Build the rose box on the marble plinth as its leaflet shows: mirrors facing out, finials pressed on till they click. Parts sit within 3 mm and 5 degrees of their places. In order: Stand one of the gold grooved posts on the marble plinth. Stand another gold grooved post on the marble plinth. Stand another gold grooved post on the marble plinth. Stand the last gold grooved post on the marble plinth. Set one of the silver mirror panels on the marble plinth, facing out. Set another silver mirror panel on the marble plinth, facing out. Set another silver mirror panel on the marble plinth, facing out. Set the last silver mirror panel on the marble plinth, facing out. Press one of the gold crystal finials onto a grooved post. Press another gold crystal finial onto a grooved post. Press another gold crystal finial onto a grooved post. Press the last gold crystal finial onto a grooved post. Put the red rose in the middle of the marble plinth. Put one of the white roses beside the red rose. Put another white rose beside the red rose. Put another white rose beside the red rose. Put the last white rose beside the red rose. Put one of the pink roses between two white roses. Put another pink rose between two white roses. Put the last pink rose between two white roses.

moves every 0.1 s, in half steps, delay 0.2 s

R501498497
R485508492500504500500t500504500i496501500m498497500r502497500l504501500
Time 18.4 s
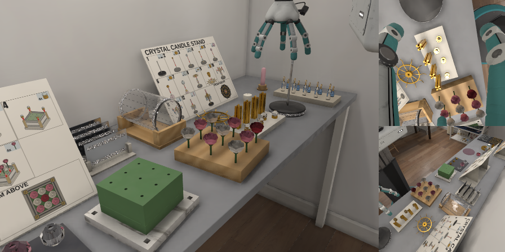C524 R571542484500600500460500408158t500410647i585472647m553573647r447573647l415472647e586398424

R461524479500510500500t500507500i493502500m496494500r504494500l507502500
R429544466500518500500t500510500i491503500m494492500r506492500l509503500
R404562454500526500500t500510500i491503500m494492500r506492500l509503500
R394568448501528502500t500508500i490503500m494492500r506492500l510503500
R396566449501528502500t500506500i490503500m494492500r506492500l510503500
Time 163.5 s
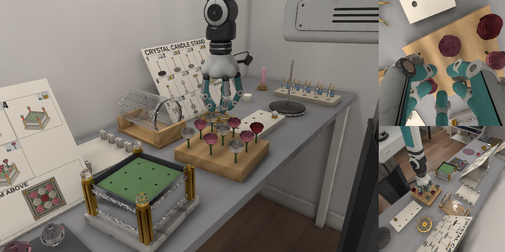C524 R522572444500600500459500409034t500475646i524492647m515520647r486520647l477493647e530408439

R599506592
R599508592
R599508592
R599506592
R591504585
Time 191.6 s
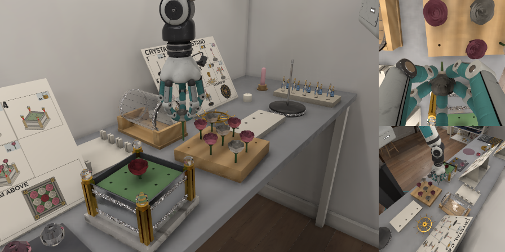C524 R492568419500600500498500400031t500477645i522493646m514519645r486519645l478493645e545418410

R452456394500496500500t500517491i474509484m485479485r515478485l525509485
R453456392500496500500t500519489i472510481m483477482r516476482l527509482
R453458392498496501500t500514492i479508487m487483488r512482488l520507488
R455462395t500515492i478508487m487482488r513481487l521508487
R457470405498498501500t500514493i479507488m488483489r513482488l520508488
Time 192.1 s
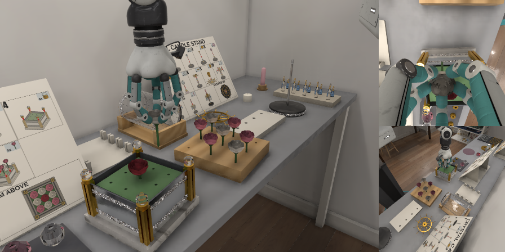C524 R478557390500600501502501400031t500477645i522493646m514519645r486519645l478493645e545417394

R464482418498496501500t500514492i478507487m488482488l521508487
R473506437t500517491i475509485m486480486r515479485l524509485
R483526457t500514492i478508487m487482488r513481487l521508487
R492540479t500516491i477508486m486481487r514480486l523508486
R500542496t500514492i478508487m487483488r513481487l521508487
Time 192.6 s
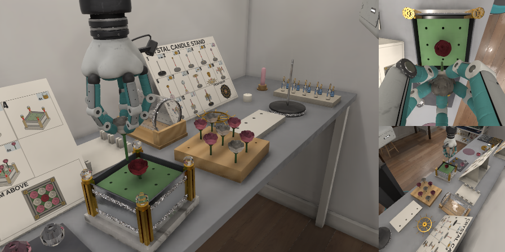C524 R467552366500600500505500400031t500477645i522493646m514519645r486519645l478493645e543422383

R504526503m487482488
R504506503
hold
Rt500515492i477508486m487481487r514480486l522508486
R503500501
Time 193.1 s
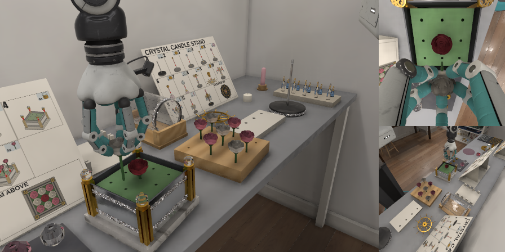C524 R466560363500600500505500400031t500477645i522493646m514519645r486519645l478493645e540428381

R503514501
R504528503
R504528503
R503518501
hold
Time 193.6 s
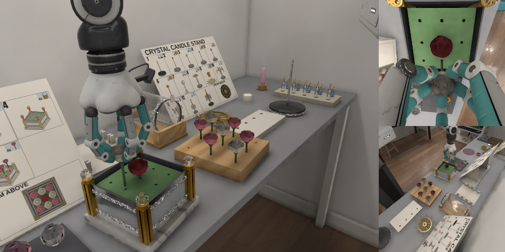C524 R466564363500600500505500400031t500477645i522493646m514519645r486519645l478493645e539430381

R503500501
hold
hold
R503520501
R503542501t500512494i482507490m489486491r511484490l517507491
R503544501t500504498i494502497m496495497r504494497l506502497
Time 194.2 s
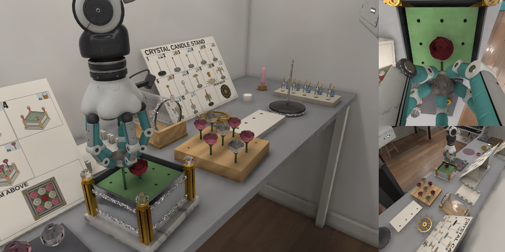C524 R466566363500600500505500400031t500477645i522493646m514519645r486519645l478493645e538432380

R503530501t500499500i500500501m501500500r500500501l500499500
R504514503i501500500r500501500
Rm500500499l500500499
Rt500500499i500500499m500500499r500500499l500500499
Rt500497499i502499499m501502499r498502499l497500499
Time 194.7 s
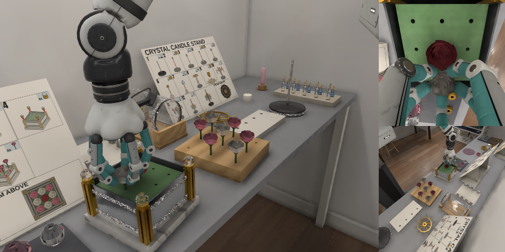C524 R466575363500600500505500400035t500475646i524492647m515521646r485521646l476492646e535439380

Rt500494500i506498500m503504500r497504500l494499500
Rt500492501i507497500m503505501r496505500l494498501
Rt500492502i507497501m502503501r498503501
Rt500494502m501502501l498499501
R504494500t500497502i501499501
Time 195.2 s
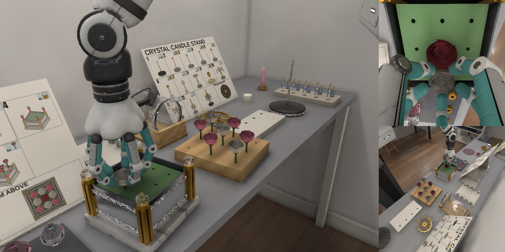C524 R466575363500600500505500400046t500469645i529491646m518525646r482525646l471491646e535438380

R503470501t500503499i494502498m497495498r503495498l506502498
R506444504t500507497i490503496m494492496r506492496l510503496
R511440508t500505498i493502498m496495498r503495498l506502498
R524456517t500498501i503499501m502503501r498503501l497499501
R548478534t500494502i509497503m506508503r494508503l490497503
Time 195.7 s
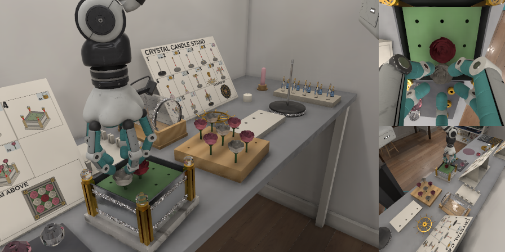C524 R466568364499600500505500400037t500471645i525492644m515520644r485520644l476492644e537434380

R573494553t500494502m506508503
R596498568
R610498577
R616496581r499501500
R614498582
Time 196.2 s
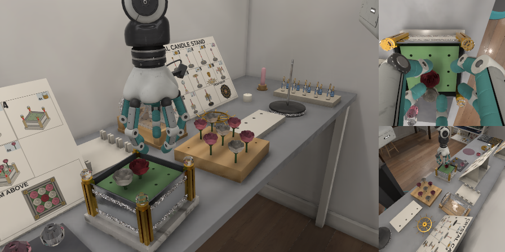C524 R484564376499600499505499400053t500465647i532490646m520528647r480527646l468490646e544421386

R614498582
R611498581
R603496572
R588500561
R565516546
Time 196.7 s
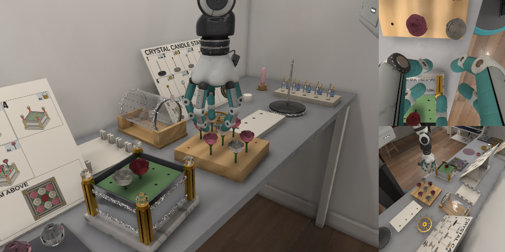C524 R514564398499600499505499400054t500465647i533490646m520528647r479528646l467489646e553408398

R544530530
R522530514
R509520505502500499500
R501508502
hold
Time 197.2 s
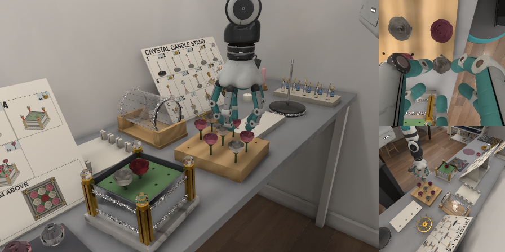C524 R527569407500600500505500400054t500465647i533490646m520528647r479528646l467489646e554408405

R504498503
hold
R503502501
R503514501
R503528501
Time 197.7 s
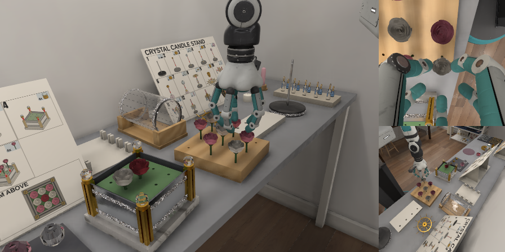C524 R527570407500600500505500400054t500465647i533490646m520528647r479528646l467489646e553409405

R503538501
R501542502
R503540501
R503534501
R503524501
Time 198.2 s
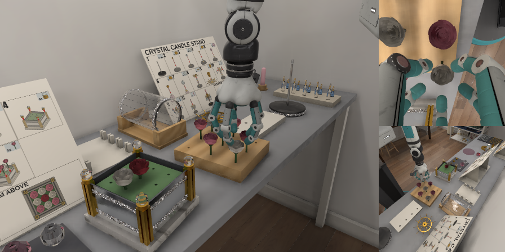C524 R527579407500600500505500400054t500465647i533490646m520528647r479528646l467489646e547415405

R503516501
hold
hold
R503498501t500502500i499500500m499498500r501499500l501500500
Rt500506500i495501500m497495500r503496500l505501500
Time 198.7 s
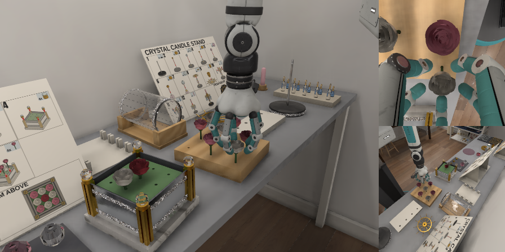C524 R527584407500600500505500400054t500465647i533490646m520528647r479528646l467489646e543421406

Rt500509500i492502500m495493500r505494500l508503500
Rt500506500i491503500m497496500r506492500l509503500
Rt500506500i495502500m496495500r503496500l505502500
Rt500504500i496502500m497496500r503496500l504501500
Rt500507497i492503496m494492496r505493496l508503496
Rt500513492i481506489m488484489r512484489l519506489
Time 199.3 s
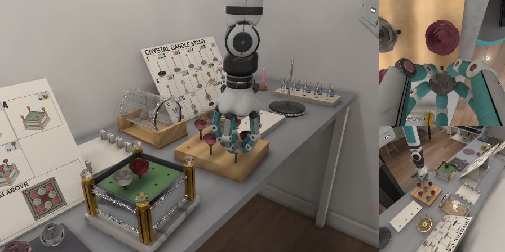C524 R527584407500600500505500400036t500475647i525492647m516521647r485521647l476492647e543421406

R503494501t500517490i477507486m486480485r514481486l523508486
R503468501t500515492i479507488m487482487r513483488l521507488
R503440501t500520489i473509482m483477482r516478483l527509483
R504436503t500522487i470510480m482475480r518475480l530510480
R504450503i470510479m482474479l530510479
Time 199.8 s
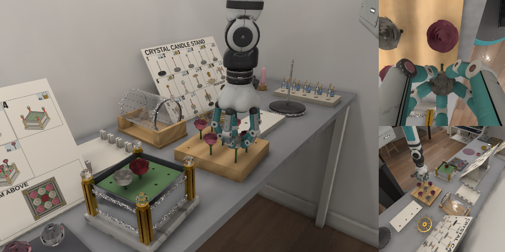C524 R527580407500600500505500400031t500477645i522492645m514519646r486519645l478493645e544419405

R501474502
Rl529510480
hold
R503498501
R499496498r519475480l530510479
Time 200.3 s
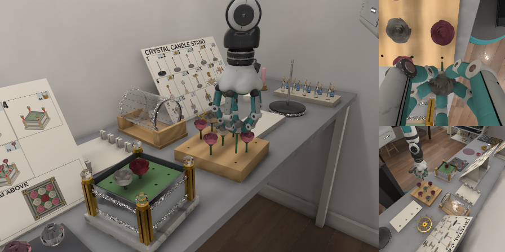C524 R527572407500600500505500400030t500477645i522492645m514519645r486519645l478493645e552410405

R482490491500504500500
R459484480500506500500
R430474467500510500500
R410468458500512500500
R398464452498514501500
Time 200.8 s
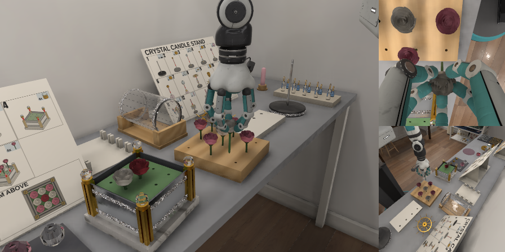C524 R520569404500600500501500400030t500477645i522492645m514519645r486519645l478493645e552410403

R396462451498514501500
R396462451500516500500
R396462451500516500500
R396462451498514501500
R399462454498514501500
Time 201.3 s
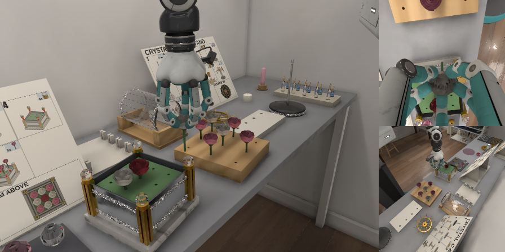C524 R492560391500600500487501401030t500477645i522492645m514519645r486519645l478493645e549412395

R410466458498514501500
R424474464501512502500
R445496474501508502500
R463518483499506503500
R481534494
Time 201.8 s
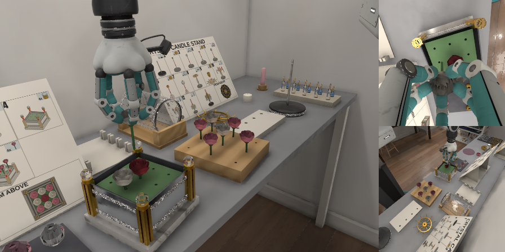C524 R467552379500600501476501403030t500477645i522492645m514519645r486519645l478493645e543420389

R495538498t500522487i470511479m482473479r518475480
R503526501
hold
hold
hold
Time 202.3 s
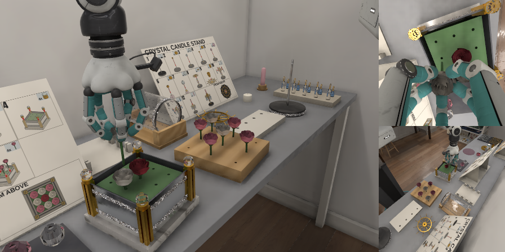C524 R463560377500600500474500404030t500477645i522492645m514519645r486519645l478493645e538428388

R504514503
R504530504
R504528503
R503516501
R503506501
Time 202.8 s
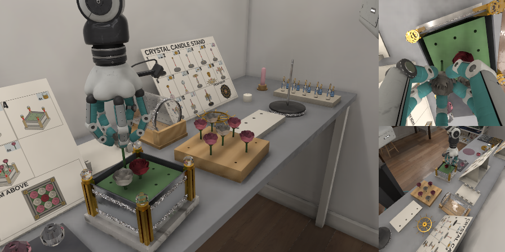C524 R463564378500600500474500404030t500477645i522492645m514519645r486519645l478493645e537431388

R503500501
hold
hold
R503522501
R503544501t500517490i477509485m486479485r514480486l523507485
R504546503t500506497i491503496m495492496r505493496l509503496
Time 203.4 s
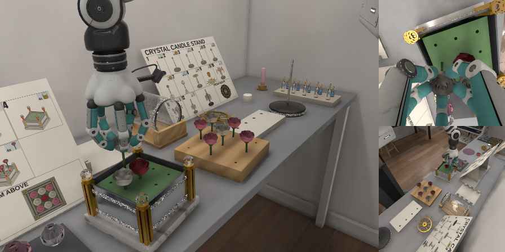C524 R463566378500600500474500404030t500477645i522492645m514519645r486519645l478493645e537432388

R503528501500500500500t500499500i500500501m500500501r500500501l500500501
R503512501i501500500m500501500r500501500l499500500
Rm500500499
Rt500500499i500500499m500500499r500500499l500500499
Rt500498499i502499499m501501499r499502499l498499499
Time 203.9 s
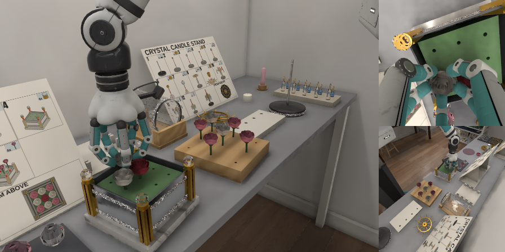C524 R463575378500600500474500404035t500475646i524492646m515521647r485520646l477492646e534439387

R503498501t500496499i504499499m502503499r498503499l496499499
Rt500496500m502503500r498503500
Rt500497501i503499501l497499501
Ri501500501
R503496501
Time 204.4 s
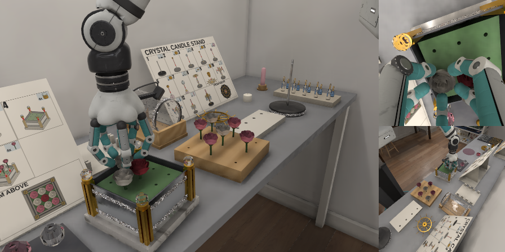C524 R463575378500600500474500404041t500472645i527491645m516523645r484523645l473491645e534439388

R503474501
R505448502t500499500i502500500m502501500r499501500l499500500
R515440513500496500500t500496501i504499501m503503501r497503501l496499501
R531452527500492500500i504499501m503503501r497504501
R553474549500486500500t500496501i504499501m502503501
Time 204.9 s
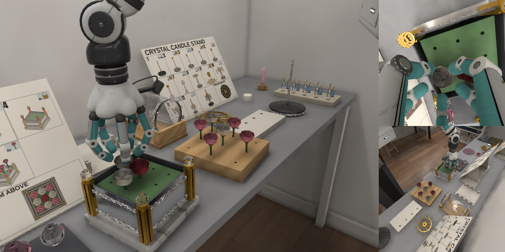C524 R463570378500600500474500404044t500470646i528491646m517524646r483524645l472491646e535435388

R577492569500480500500t500498500l498499500
R593498584500476500500
R601498591500472500500
R604496593501472497500
R607496594501472497500
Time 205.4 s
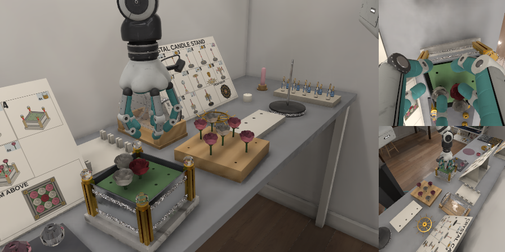C524 R479564392499600500488500401053t500465647i533489647m520528647r480528646l467490647e543421395

R604498593500472500500
R604498593500472500500
R596498586502474499500
R585498576502478499500
R564512558502484499500
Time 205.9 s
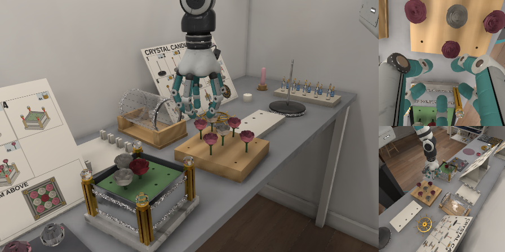C524 R507564418499600499515499401053t500465646i533489647m520528647r480528646l467489646e552410410

R544528539502488499500
R523532520
R510522506
R503510501500500500500
hold
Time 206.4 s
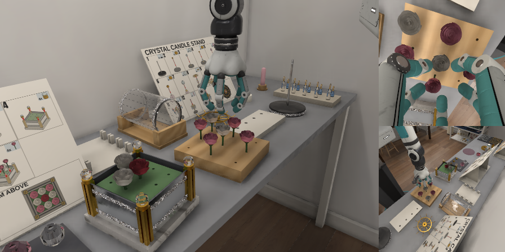C524 R522568431500600500529500404053t500465646i533489647m520528647r480528646l467489646e555410420

hold
R500514500500498500500
R498530501500496500500
R498540501500496500500
R498542501500496500500
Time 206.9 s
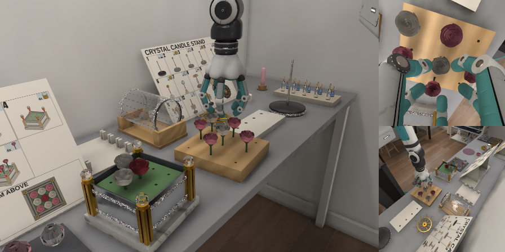C524 R522571431500600500529500404053t500465646i533489647m520528647r480528646l467489646e553412420

R500540500
R502532499
R503524501501500502500
R503516501
R503508501
